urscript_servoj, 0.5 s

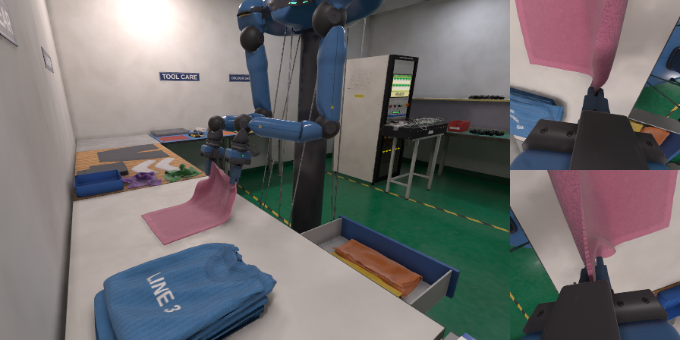R joints -9 -19 112 -3 -81 -75, 362 -181 919, 22 -2 -98, 97 -9 22, 8. L joints -35 -9 108 -6 -88 -60, 372 38 940, 21 -2 -98, -97 9 -21, 4. Torso joints 845. Base. Camera 898 840 1278, -59 -75 -29, -78 62 -1
servoj([-0.1654, -0.3289, 1.9626, -0.0572, -1.4215, -1.3128]) # right
rq_move(234) # right
servoj([-0.6176, -0.1566, 1.8838, -0.1081, -1.5394, -1.0497]) # left
rq_move(243) # left
set_torso([0.845])
set_base([0.000, 0.000, 0.0000])

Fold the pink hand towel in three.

servoj([-0.1816, -0.3832, 1.9329, -0.0443, -1.3685, -1.2933]) # right
rq_move(240) # right
servoj([-0.6539, -0.2080, 1.8610, -0.0927, -1.4976, -1.0061]) # left
rq_move(255) # left
set_base([0.000, 0.000, 0.0002])
